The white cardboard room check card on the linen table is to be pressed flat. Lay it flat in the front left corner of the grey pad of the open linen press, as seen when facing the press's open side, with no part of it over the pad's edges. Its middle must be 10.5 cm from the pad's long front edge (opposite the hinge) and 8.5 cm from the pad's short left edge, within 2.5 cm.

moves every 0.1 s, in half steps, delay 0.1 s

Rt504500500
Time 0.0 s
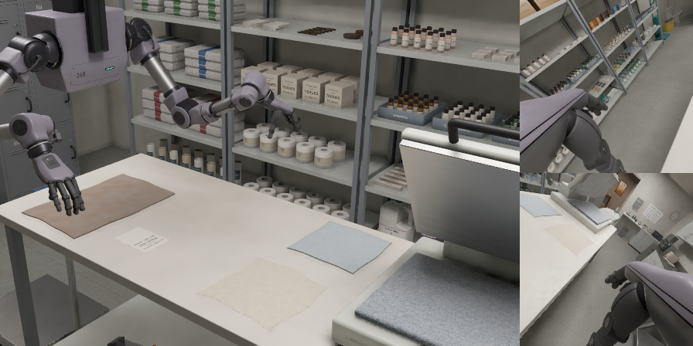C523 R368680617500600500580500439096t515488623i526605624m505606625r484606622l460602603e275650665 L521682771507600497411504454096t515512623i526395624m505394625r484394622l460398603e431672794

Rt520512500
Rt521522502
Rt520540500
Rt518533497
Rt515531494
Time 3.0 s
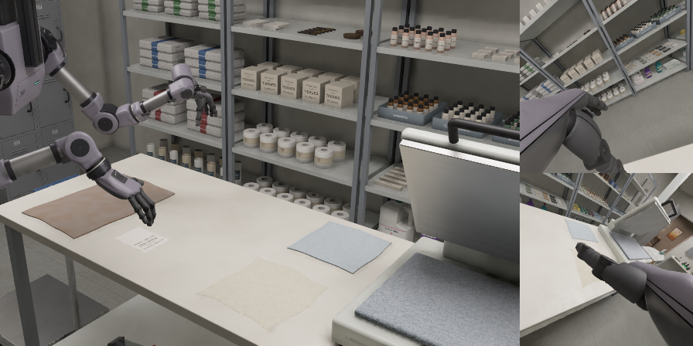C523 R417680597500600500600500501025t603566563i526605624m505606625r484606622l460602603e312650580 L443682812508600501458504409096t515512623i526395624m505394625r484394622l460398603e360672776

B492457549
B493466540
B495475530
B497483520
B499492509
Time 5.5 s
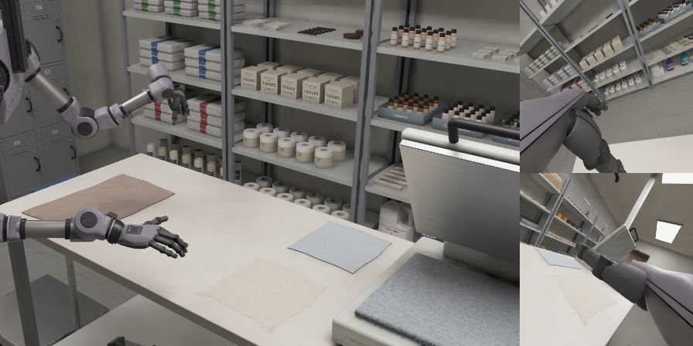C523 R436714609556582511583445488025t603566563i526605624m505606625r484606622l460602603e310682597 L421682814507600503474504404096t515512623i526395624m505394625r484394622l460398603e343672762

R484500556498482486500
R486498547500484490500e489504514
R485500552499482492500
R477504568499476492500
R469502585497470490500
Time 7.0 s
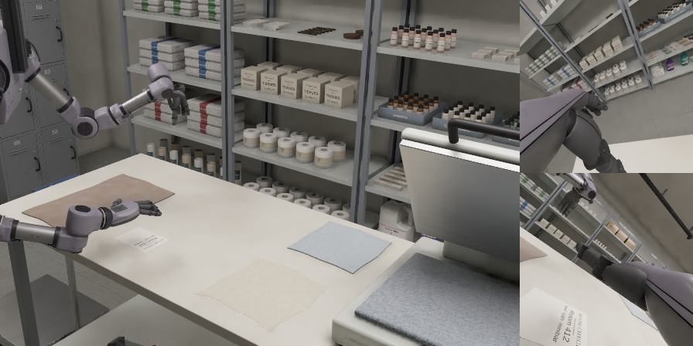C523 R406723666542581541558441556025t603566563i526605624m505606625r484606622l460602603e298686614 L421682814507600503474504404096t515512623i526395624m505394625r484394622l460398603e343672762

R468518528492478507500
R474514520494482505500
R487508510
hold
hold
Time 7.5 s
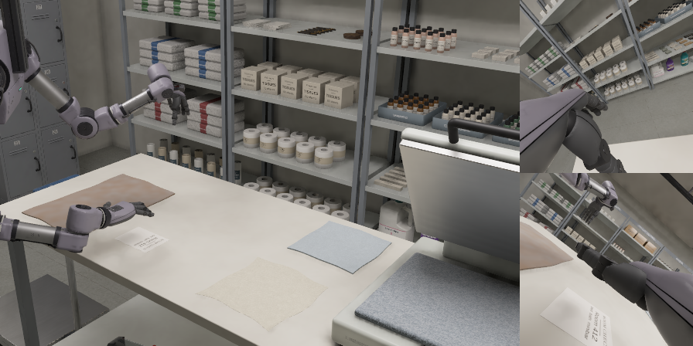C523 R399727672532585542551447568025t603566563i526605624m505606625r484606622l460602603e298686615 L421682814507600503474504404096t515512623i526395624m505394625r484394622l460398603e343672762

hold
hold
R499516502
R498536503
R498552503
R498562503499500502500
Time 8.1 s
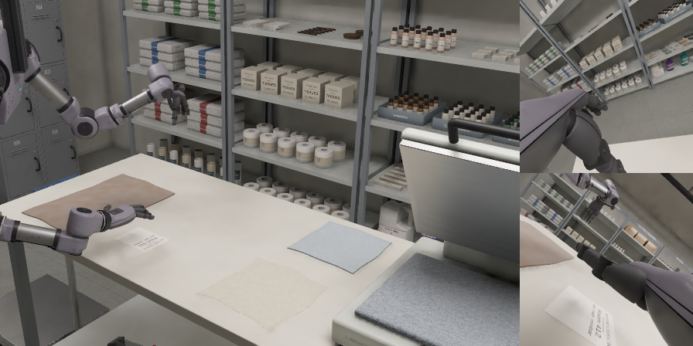C523 R399731672532585542551447568025t603566563i526605624m505606625r484606622l460602603e299686617 L421682814507600503474504404096t515512623i526395624m505394625r484394622l460398603e343672762

R496560502
R496556502500500500500
R499546502
R500538500
R500526500
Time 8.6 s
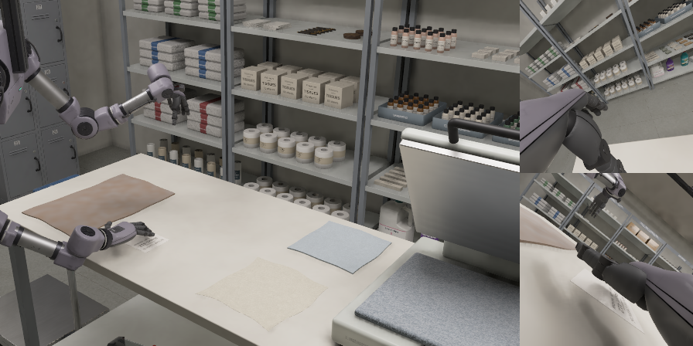C523 R398746673532585543551447567025t603566563i526605624m505606625r484606622l460602603e302688622 L421682814507600503474504404096t515512623i526395624m505394625r484394622l460398603e343672762

R500516500
Ri500498501m500497501
R497510500i499495502m500494502
Ri499492503m500491503r500499500
Ri499490504m500488503r500498501
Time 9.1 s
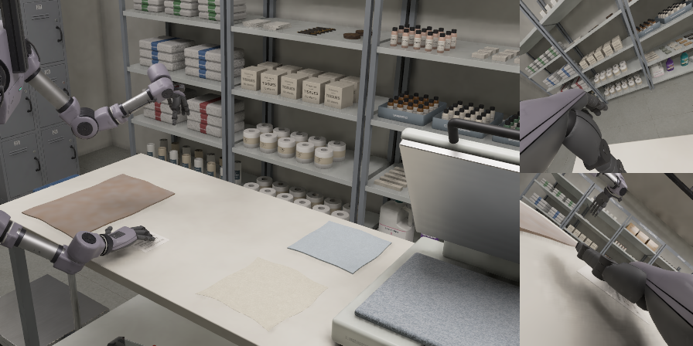C523 R399749673533584543550445567028t603566563i526608623m505609624r484607621l460602603e303688624 L421682814507600503474504404096t515512623i526395624m505394625r484394622l460398603e343672762

R496508499i499488504m500486503
R491506493496500505500i499488504m500485502r500499500
R485504483m500486501r500501500
R475506470i499492502
R467508461i500498501m500492500r500501500
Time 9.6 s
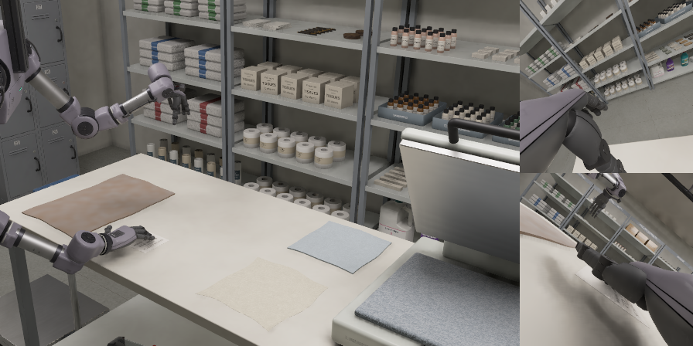C523 R398748672533584544550445567022t603566563i526602626m505603626r484605622l460602603e302688622 L421682814507600503474504404096t515512623i526395624m505394625r484394622l460398603e343672762

R458510450i501505498m500496499
R453510443i501508497m500500499
R453508440i501508497m500503499
R454506442i501508497m500504500
R455504444i501508497m500504501
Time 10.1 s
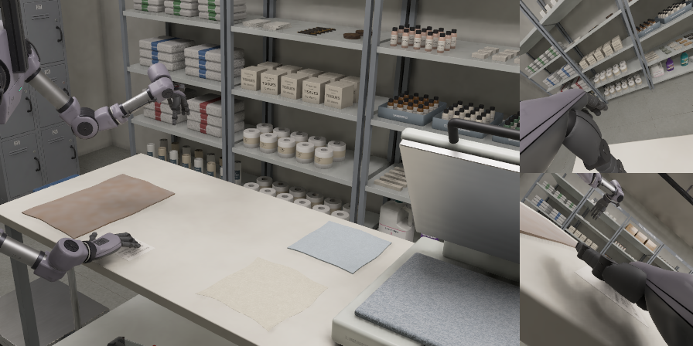C523 R388749659532584543551446567025t603566563i526606624m505606624r484606622l460602603e294684612 L421682814507600503474504404096t515512623i526395624m505394625r484394622l460398603e343672762

R455502444i500502499m500500502
R459502448i500496502m500496503
R464502455i499495502m500491503r500499499
R469502461i500496502m500486502r500498499
R475502468i499494502m500487501r500499500
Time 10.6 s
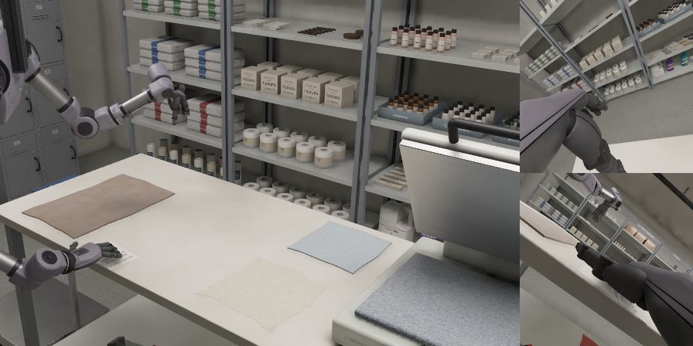C523 R377749645532584543551446567029t603566563i526608623m505611626r484606622l460602603e287679602 L421682814507600503474504404096t515512623i526395624m505394625r484394622l460398603e343672762

R482502478i499492503m500489501r500501500
R487504485i499493502m500490500
R491500493i500495502
R492492497i500497501m500493499
R496474499i500499500m500496499
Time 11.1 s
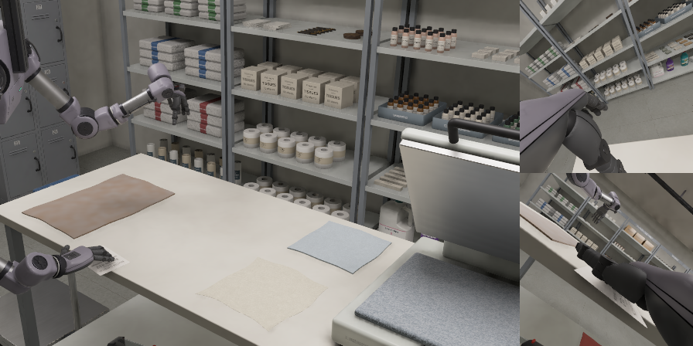C523 R373748640532584543551446567023t603566563i526603625m505604625r484606621l460602603e284676598 L421682814507600503474504404096t515512623i526395624m505394625r484394622l460398603e343672762

R498454499i500504499m500503500
R500440500i501506498m500507500
R500434500i501506498
R500440500m500503500
R500452500
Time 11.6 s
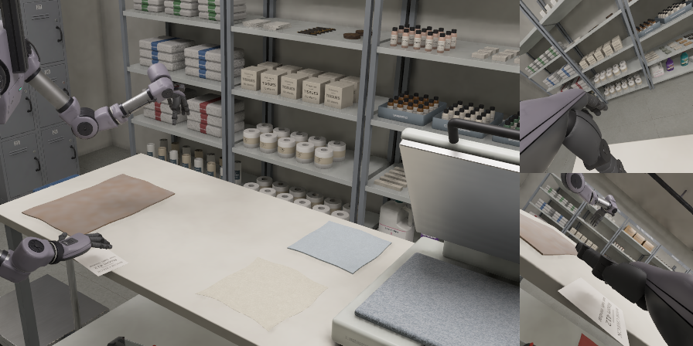C523 R373736639532585542551447568024t603566563i526605625m505605625r484606621l460602603e280670591 L421682814507600503474504404096t515512623i526395624m505394625r484394622l460398603e343672762

R500474503
hold
hold
hold
R499498484509500495500t500490510i500498500m500498500r500497500l500499501
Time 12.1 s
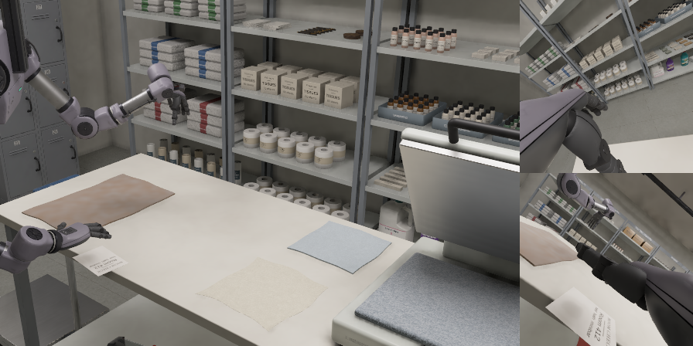C523 R373729639532585542551447568025t603566563i526604625m505606625r484606621l460602603e279667587 L421682814507600503474504404096t515512623i526395624m505394625r484394622l460398603e343672762

R498496470518500486500t491471531i499495500m500494500r501494500l501496502
R495496461522500482500t470457547i499492500m500491500r501491500l501494503
R496498456526500480500t442456548i499491499m500490500r501490500l502493503
R500504454529500479500t421470532i499491500m500490500r501489500l501494503
R502514456527502478500t440487514i499490500m500489500r501489500l501494502
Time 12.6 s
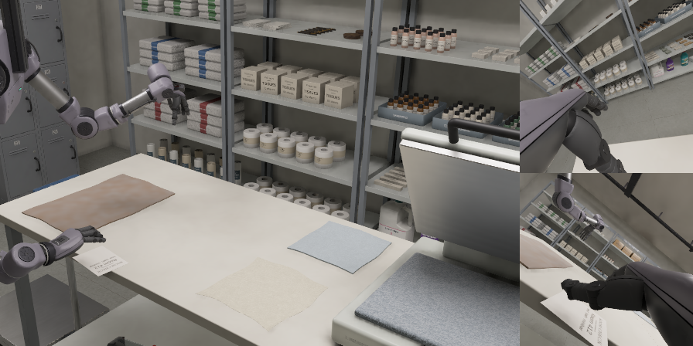C523 R372728632541572556544431558057t575524610i525595625m505598625r485597621l462596606e279667586 L421682814507600503474504404096t515512623i526395624m505394625r484394622l460398603e343672762

R499538469519502485500t467499502i499490500m500489500r501489500l501493502
R501560486511500493500t490505499i499489500m500489500r501489500l502492502
R509564507t498507500i499489500m500489500r501489500l502491501
R516556522t499509500i499489500m500489500r501489500l502490500
R521532529t500509500i500495500m500489500r500495500l502490500
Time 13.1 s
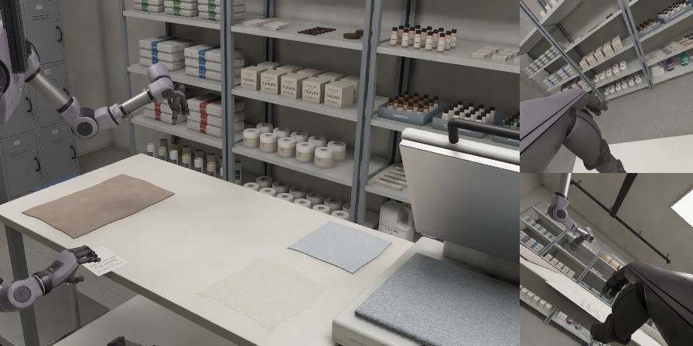C523 R374738626550557566535418545050t515515624i523579626m505581625r486579621l464584610e290677594 L421682814507600503474504404096t515512623i526395624m505394625r484394622l460398603e343672762

R524512531t500502500i500495500m500495500r500496500l502490500
R520502526t500502500m500496500r500497500l501495500
R514500518m500499500l501496500
R507500511t501511498i500494499m500497499r500498500
Rt500501500i500499500m500499500
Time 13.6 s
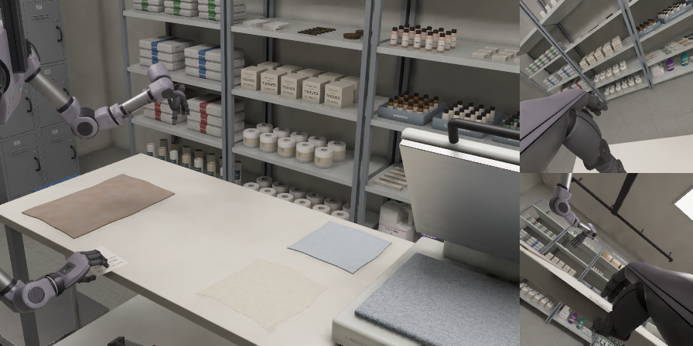C523 R379742633549558565535418546033t515522624i523570625m505570625r487571621l467572609e295681600 L421682814507600503474504404096t515512623i526395624m505394625r484394622l460398603e343672762

Rt500504500i500498500m500498500
Rt499496501i500503500m500501500
Rt500499500i500499500m500499500r500499500l500498500
Rt500502500i500495500m500496500r500496500l501495500
Rt500504500i500496500
Ri500495500m500496500r500496500l501495500
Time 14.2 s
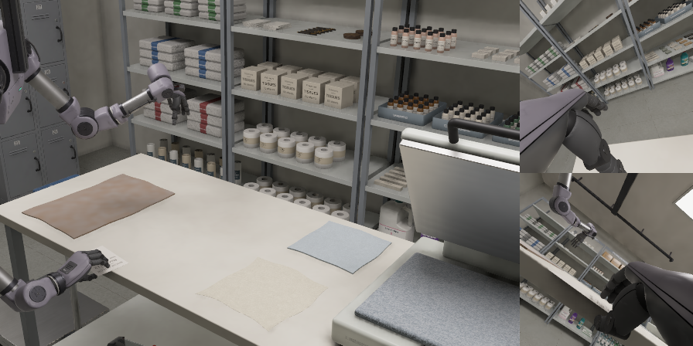C523 R379742634549558565535418546027t515525624i522567625m505568625r487569621l467569609e295681601 L421682814507600503474504404096t515512623i526395624m505394625r484394622l460398603e343672762

Rt500504500i500495500m500496500r500496500l501495500
Rt500504500m500496500r500496500l501495500
Ri500495500m500496500r500496500l501495500
Rt500503500i500495500m500495500r500496500l501494500
Rt500504500i500495500m500495500r500496500l501495500
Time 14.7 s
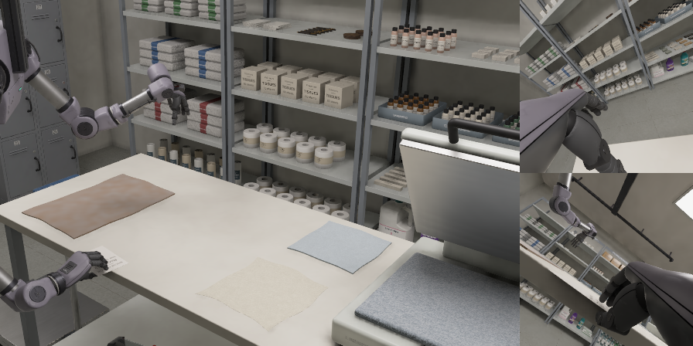C523 R379742634549558565535418546014t515532624i522560625m505561625r488563621l469561609e295681601 L421682814507600503474504404096t515512623i526395624m505394625r484394622l460398603e343672762

Rt500504500i499495500m500495500r500496500l501494500
Rt500504500i499495500m500495500r500496500l501495500
Rt500499500i500499500m500495500r500496500
Rm500495500r500496500
Rt501507498i500496498m500499499r501494500l501497500
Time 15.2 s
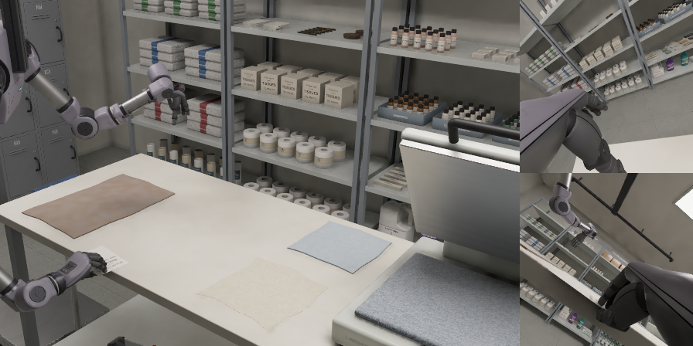C523 R379742634549558565535418546005t515534625i521554626m505555626r488557621l471553610e295681601 L421682814507600503474504404096t515512623i526395624m505394625r484394622l460398603e343672762

R500502500500500500500t501510497i499494498m500499498r501493500
hold
Rt500508498i499494498m500497498r500499499
Rt500509498i499493498r500497499
R500498500t501510497
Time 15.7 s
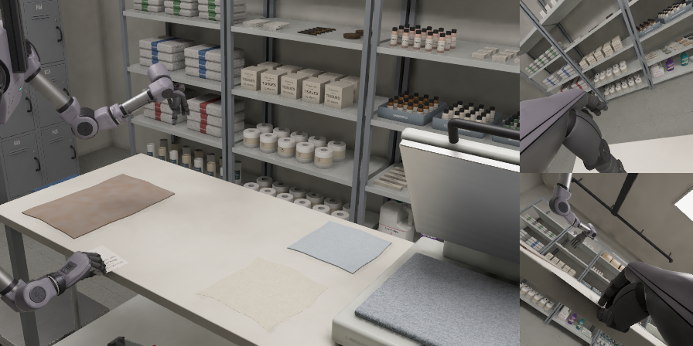C523 R379742634549557566535418545003t515536624i521553625m505554625r489551622l471550610e295681601 L421682814507600503474504404096t515512623i526395624m505394625r484394622l460398603e343672762

R498486499t501512496i499492497m500497499r500498499
R498470496t501513496r500497499
R495450494i499491496m500497499r500496498l500499500
R497434490
R517424485
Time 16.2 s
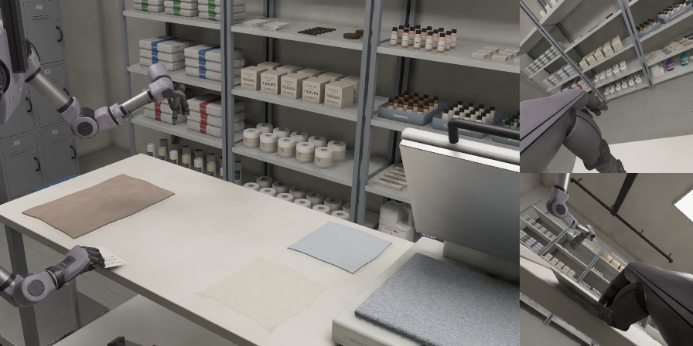C523 R379736633549558565535418546000t515539623i521552625m505552624r489550622l471550610e290678597 L421682814507600503474504404096t515512623i526395624m505394625r484394622l460398603e343672762

R537422478500502497500
R551436476501510488500i499491496m500499500
R554456476502520481500
R564468474503528477500
R573470468501530476500
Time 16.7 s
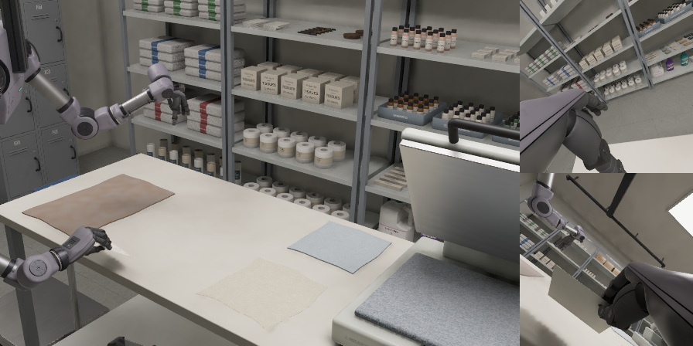C523 R389718627557554562533416543000t515540623i521551625m505552624r489550621l472549610e288672587 L421682814507600503474504404096t515512623i526395624m505394625r484394622l460398603e343672762

R580472466501530476500
R587472464502530478500
R588472459500530480500
R586470458500530480500
R586470455502532481500
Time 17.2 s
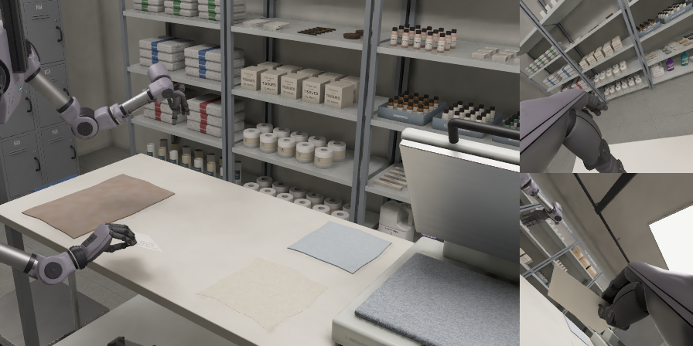C523 R412709617581539544525409534000t515540623i521551625m505552624r489550621l472549610e298677591 L421682814507600503474504404096t515512623i526395624m505394625r484394622l460398603e343672762

R584470454504534482500
R584468451504534485500m500500501
R581468451504534485500
R581468449505536486500
R581470449506538489500i499490496m500498498r500497498
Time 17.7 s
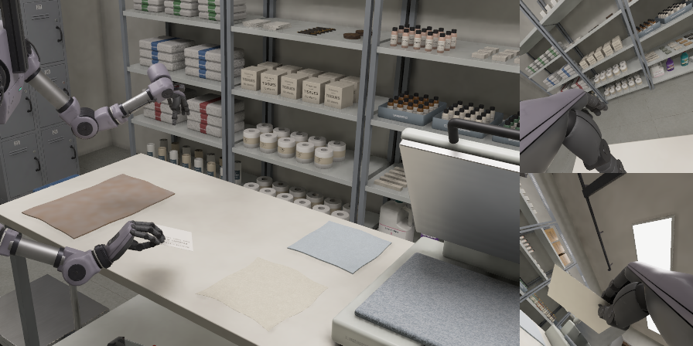C523 R435700603595524518519405525000t515540623i521551625m505552625r489550621l472549610e312681595 L421682814507600503474504404096t515512623i526395624m505394625r484394622l460398603e343672762

R581470449506538492500
R576472451508536493500
R578474452508538496500
R577478456510538500500
R578480459513538503500
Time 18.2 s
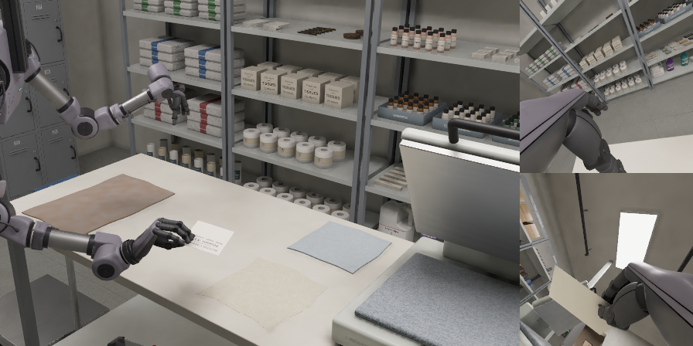C523 R456691588598516487517402512000t515540623i521551625m505551624r489549620l472549610e329682599 L421682814507600503474504404096t515512623i526395624m505394625r484394622l460398603e343672762

R575484465514536505500
R572490475515532509500
R572494485517530514500m500499500r500499499
R568498497518526519500
R562504508518522522500
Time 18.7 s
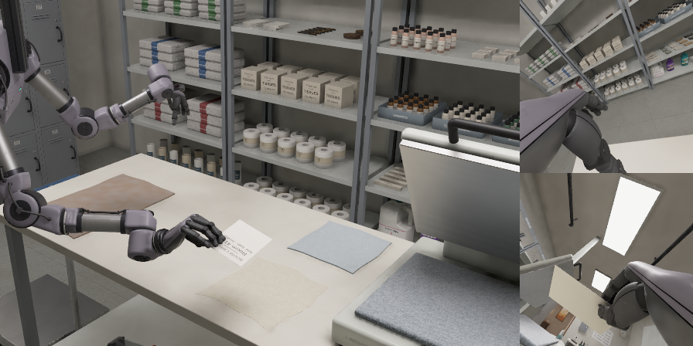C523 R476687578589525461524403492000t515540623i521551625m505551624r489549620l472549610e348679605 L421682814507600503474504404096t515512623i526395624m505394625r484394622l460398603e343672762

R556510516519516525500
R547512524518510526500
R536514528515506527500
R525518530513500525500
R516518528510496523500
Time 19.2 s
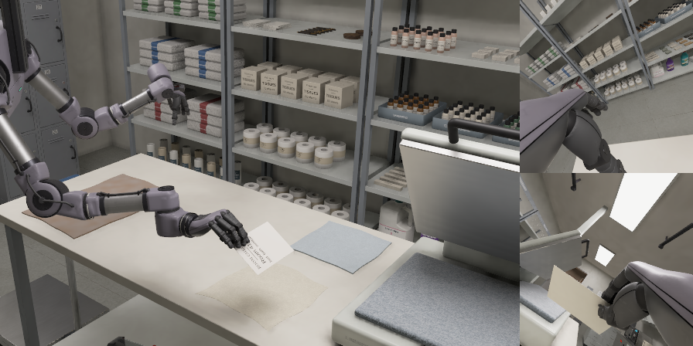C523 R490690583575550456542413473000t515540623i521551625m505551624r489550620l472549610e362673608 L421682814507600503474504404096t515512623i526395624m505394625r484394622l460398603e343672762

R508514522508496519500
R505508514
hold
hold
hold
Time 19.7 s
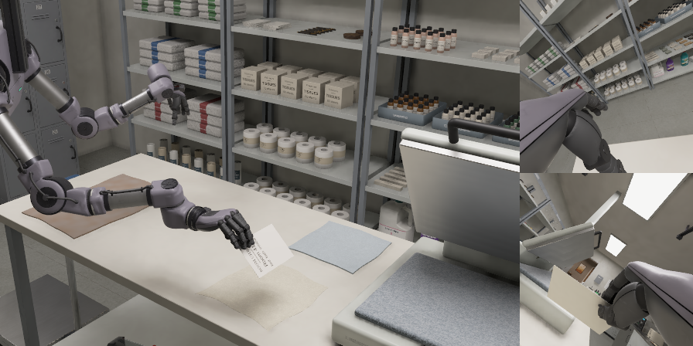C523 R492694588568562461553421469000t515540623i521551625m505551624r489550620l472549610e364671608 L421682814507600503474504404096t515512623i526395624m505394625r484394622l460398603e343672762

hold
B504498500
B512494500
B520489500
B528483500
B536479501
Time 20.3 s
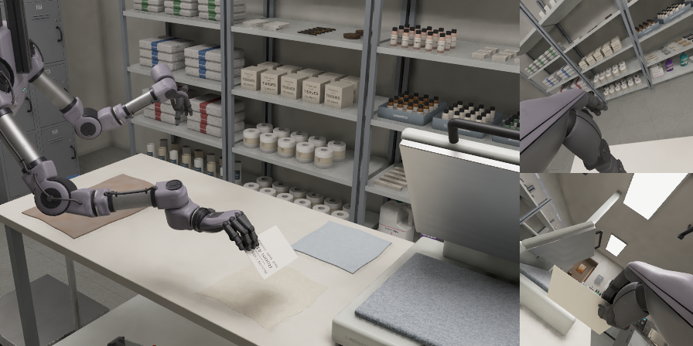C523 R497694587568562461553421469000t515540623i521551625m505551624r489550620l472549610e369671606 L426682813507600503474504404096t515512623i526395624m505394625r484394622l460398603e348672761

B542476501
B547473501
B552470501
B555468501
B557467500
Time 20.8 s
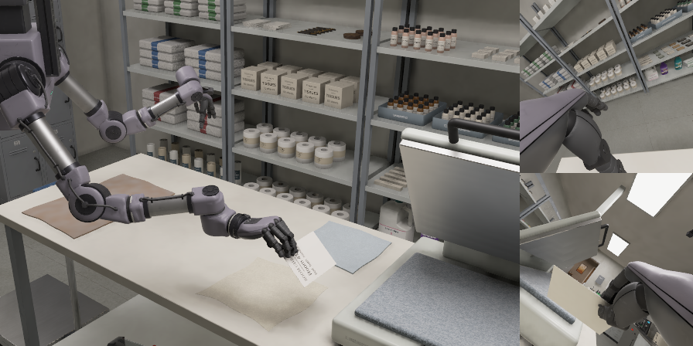C523 R523694578568562461553421469000t515540623i521551625m505551624r489550620l472549610e395671597 L451682804507600503474504403096t515512623i526395624m505394625r484394622l460398603e374672752

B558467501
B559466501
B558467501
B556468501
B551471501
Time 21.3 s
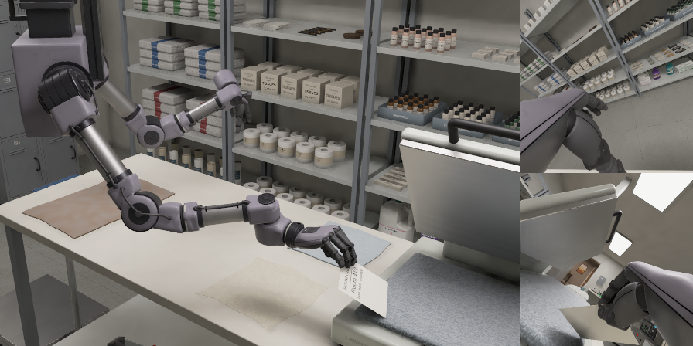C523 R558694566569561461553421469000t515539623i521551625m505551624r489550620l472549610e430671585 L486682792507600503474504403096t515512623i526395624m505394625r484394622l460398603e409672739

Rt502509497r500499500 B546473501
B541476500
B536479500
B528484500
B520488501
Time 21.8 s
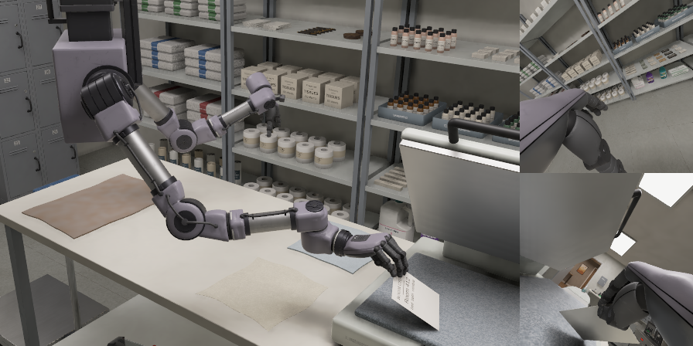C523 R586694557569561461553421469000t516539623i521550625m505551624r489550621l472549610e457671576 L513682782507600503475504403096t515512623i526395624m505394625r484394622l460398603e436672730

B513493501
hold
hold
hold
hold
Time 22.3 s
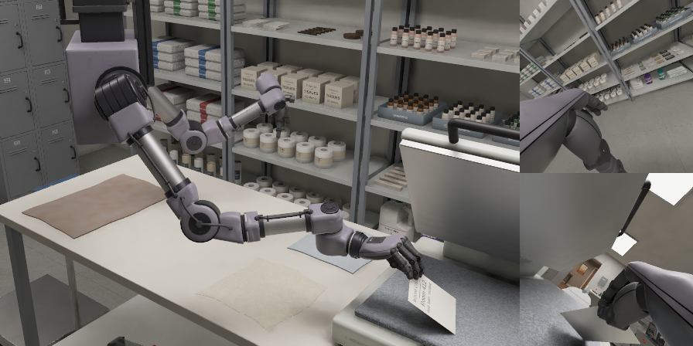C523 R592694555569562461554421469000t516539623i521550625m505551624r489550621l472549610e464671574 L519682781507600503475504403096t515512623i526395624m505394625r484394622l460398603e442672728

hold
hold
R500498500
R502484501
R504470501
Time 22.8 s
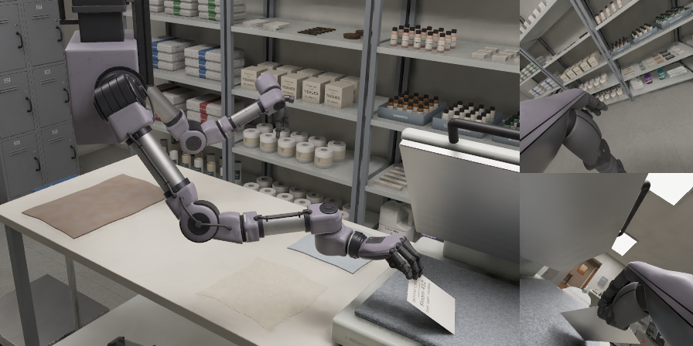C523 R592693555569562461553421469000t516539623i521550625m505551624r489550621l472549610e464671574 L519682781507600503475504403096t515512623i526395624m505394625r484394622l460398603e442672728

R509466502498492496500t500510497i499490496r500498499l500499500
R516466505498484493500
R522470507495476491500
R529474512494470488500
R526478515495466491500
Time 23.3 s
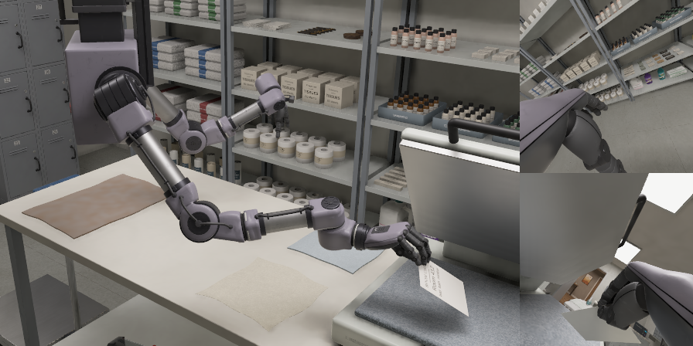C523 R597684557577556469552417479000t515539624i521550625m505551624r489550621l472548610e465669570 L519682781507600503475504403096t515512623i526395624m505394625r484394622l460398603e442672728

R522482517496464492500
R519484518495462494500
R514490518495462496500
R508492519498464499500
R501496518499464502500
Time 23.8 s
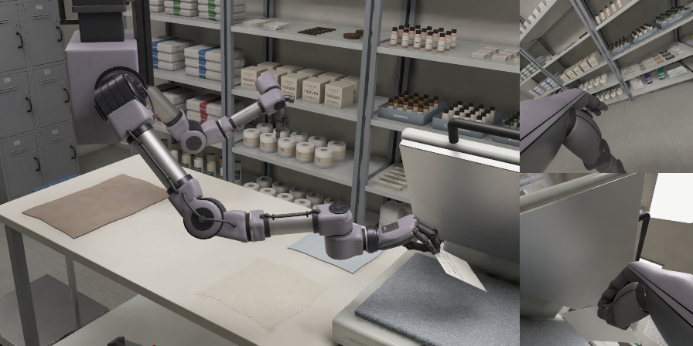C523 R602680563586551495551414501000t515539624i521550625m505551624r489550621l472548610e468665565 L519682781507600503475504403096t515512623i526395624m505394625r484394622l460398603e442672728

R495502519498462503500
R489504517498462506500
R485506513499464507500
R480510512500466510500
R479510511500468510500
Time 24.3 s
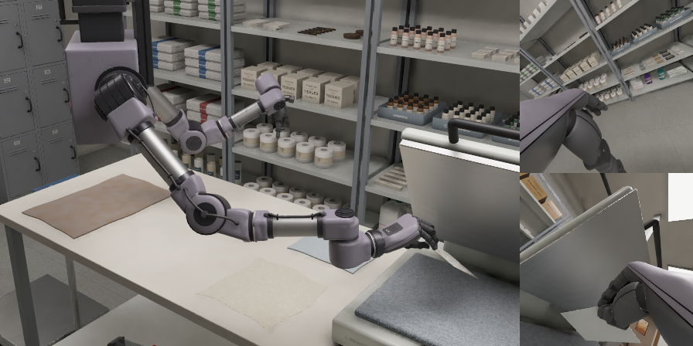C523 R600681569581555523551416520000t515539624i521550625m505551624r489550621l472548610e470660561 L519682781507600503475504403096t515512623i526395624m505394625r484394622l460398603e442672728

R478510508500470513500
R479510504501476511500
R483506502501482508500
R489504501
hold
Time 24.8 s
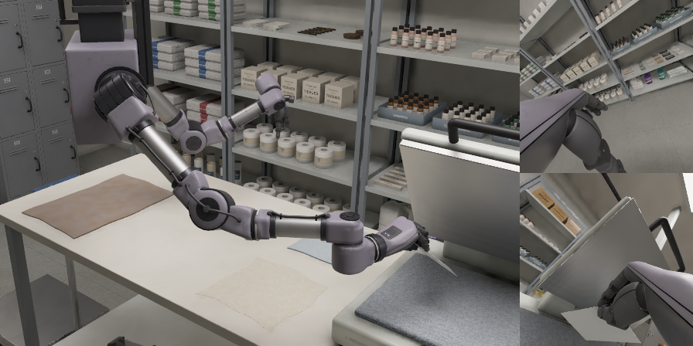C523 R594684571568561540553421531000t515539624i521550625m505551624r489550621l472548610e473656558 L519682781507600503475504403096t515512623i526395624m505394625r484394622l460398603e442672728

hold
hold
hold
R500510500e500510500 L500510500e500510500
R500526500e500526500 L500526500e500526500
R499538502e500538500 L498538499e500538500
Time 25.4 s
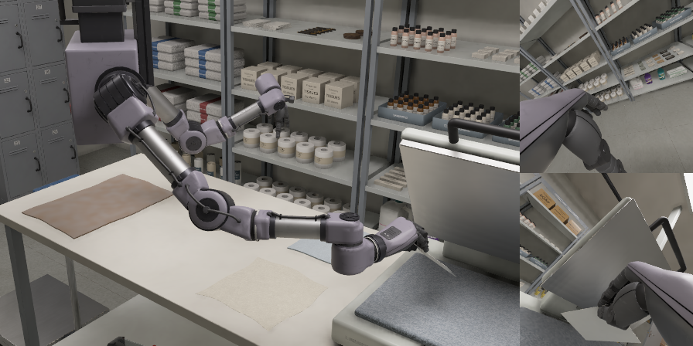C523 R594685571568561540553421531000t515539624i521550625m505551624r489550621l472548610e472657558 L519683781507600503475504403096t515512623i526395624m505394625r484394622l460398603e442673728

R500534500e500538500 L500534500e500536500
R500524500e500526500 L500524500e502526501
Re500510500 Le500512500
hold
hold
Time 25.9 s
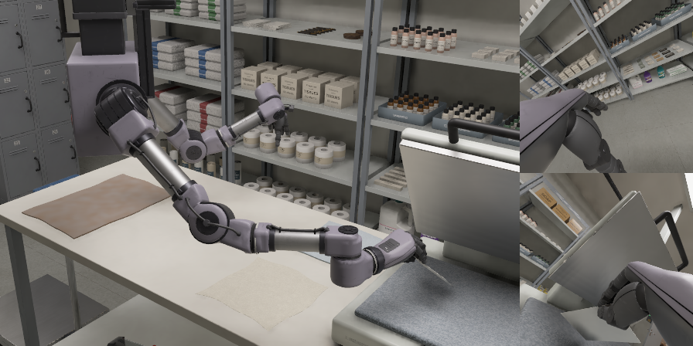C523 R594692571568561540553421531000t515539624i521550625m505551624r489550621l472548610e472664558 L519690780507600503475504403096t515512623i526395624m505394625r484394622l460398603e442680728

R500502500
hold
R498502499
R488506493499498502500
R477514484
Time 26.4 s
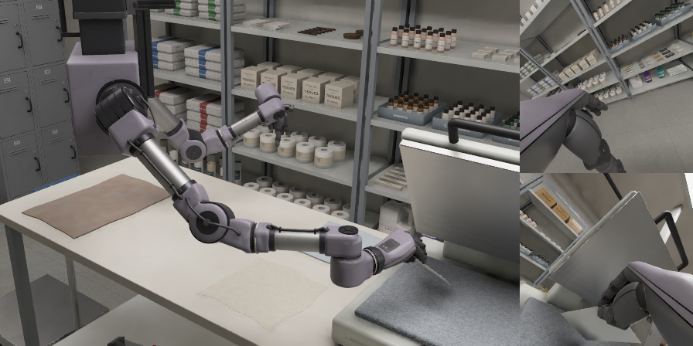C523 R594692571568561540553421531000t515539624i521550625m505551624r489550621l472548610e472664558 L519690781507600503475504403096t515512623i526395624m505394625r484394622l460398603e442680728

R468520480500498500500
R463526479500498500500
R465532480500498500500
R466536481
R469542484t500511496i499492496m500501500r500499500
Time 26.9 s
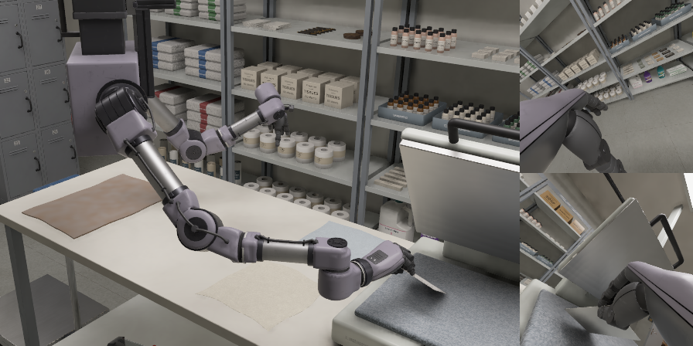C523 R585698566567562541553422533000t515539624i521550625m505551624r489550621l472548610e465667552 L519690780507600503475504403096t515512623i526395624m505394625r484394622l460398603e442680728

R471546485
R476546489
R482542491
R486538495
R489532494
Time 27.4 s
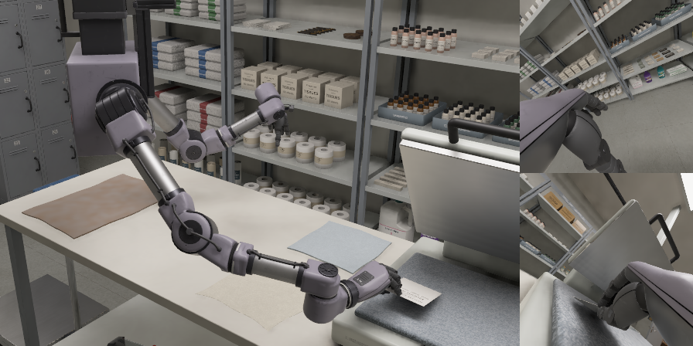C523 R578710563567562541552421532000t514538624i521550624m505552624r489551621l472548610e463668552 L519690780507600503475504403096t515512623i526395624m505394625r484394622l460398603e442680728

R492526497i499492497m500499500r500497499
R496518499t501509497i500494498m500499500
Rt501511497
R500504500t500509498
hold
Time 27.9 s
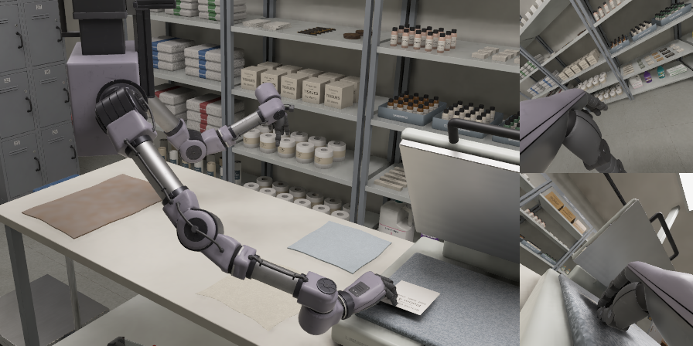C523 R576716562568561541552421532001t515537624i521551625m505554625r489552622l472548610e466667553 L519690780507600503475504403096t515512623i526395624m505394625r484394622l460398603e442680728

Rt500510497
Rt500507498i500496499m500499500r500498499
R500498500t500502500i500499500m500499500r500499500
R500496500t500499500i500501500m500501500r500501500
R498494499l500501500
R495494496t500500499i500501500m500502500r500502500l500502500
R492494494t500499500i500501500m500502500
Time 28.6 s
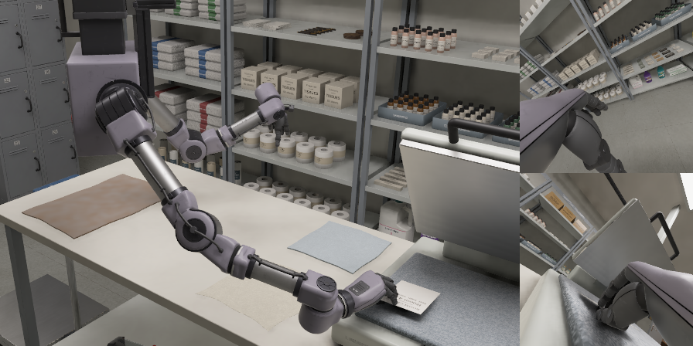C523 R576715562567562541553421532004t516534625i521552625m505554625r489553622l472548610e465667553 L519690781507600503475504403096t515512623i526395624m505394625r484394622l460398603e442680728

R486494492t500496500i500504500m500504500r500504500l499504500
R483494489t499493500i501511500m500508500r499508500l498508500
R480494487t499491500i501513500m500510500r499511500l496518501
R475494486t500490500i501514500m500512500r499513500l496519500
R472492484t500490500i501512500m500511500r499512500l497513500
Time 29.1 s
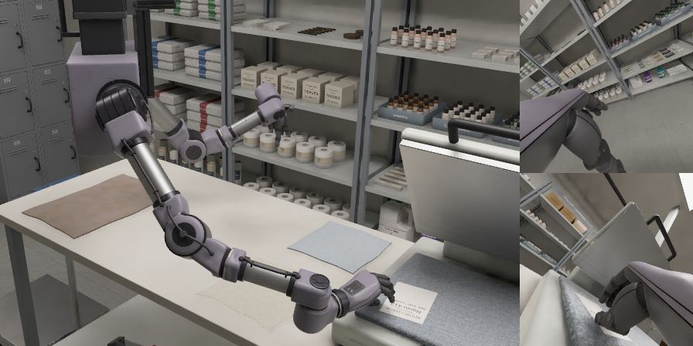C523 R572713559567562541553422533019t515528625i522561625m505562625r488561622l470558610e459669548 L519690781507600503475504403096t515512623i526395624m505394625r484394622l460398603e442680728

R469486481t500489499i501512500m500511500r499513500l497512499
R468476480t500489499i501511500m500511500r499512500l498511500
R468458480t500493500
R474442482t500498500
R480438487
